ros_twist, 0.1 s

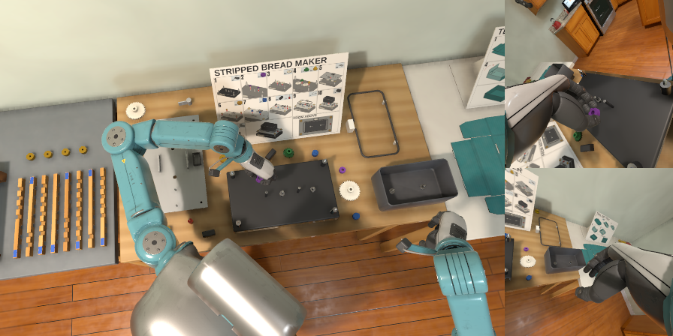R 500 -240 371, 0 0 -100, 100 0 0, 34, tips 15 22 124, 21 71 126, 4 71 125. L 425 179 145, 0 1 -100, -32 95 1, 14, tips 15 -31 124, 23 -59 125, 7 -60 125. Base. Camera 163 -5 1195, 25 20 -95, 62 -78 0

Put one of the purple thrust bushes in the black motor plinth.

right_twist: {linear: {x: 0.000, y: 0.000, z: 0.000}, angular: {x: 0.00, y: 0.00, z: 0.00}}
right_gripper: {position: 0.035}
right_thumb: {thumb_x: 0.000, thumb_y: 0.000, thumb_z: 0.000}
right_index: {index_x: 0.000, index_y: 0.000, index_z: 0.000}
right_middle: {middle_x: 0.000, middle_y: 0.000, middle_z: 0.000}
left_twist: {linear: {x: -0.025, y: -0.087, z: -0.062}, angular: {x: -0.04, y: 0.00, z: -0.12}}
left_gripper: {position: 0.000}
left_thumb: {thumb_x: 0.000, thumb_y: 0.000, thumb_z: 0.000}
left_index: {index_x: 0.000, index_y: 0.000, index_z: 0.000}
left_middle: {middle_x: 0.000, middle_y: 0.000, middle_z: 0.000}
cmd_vel: {linear: {x: 0.000, y: 0.000}, angular: {z: 0.00}}
